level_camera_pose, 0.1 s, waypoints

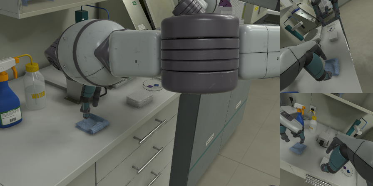R 34 433 1017, -12 98 -18, -84 -1 55, 31, tips 21 22 154, 22 93 155, 9 54 93. L -134 511 873, -1 100 -1, -22 -1 -97, 35, tips 21 -20 153, 21 -96 155, 9 -54 92. Camera 594, 2 46 89, 100 -5 0
R508608504488598482416499555031t500500500i500500500m500500500 L467628468499600499478499403035t500500500i500500500m500500500

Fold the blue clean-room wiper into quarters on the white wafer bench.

R509608504488598482416500555031i499500500 L468630468499600499468499405026t500493500i501508500
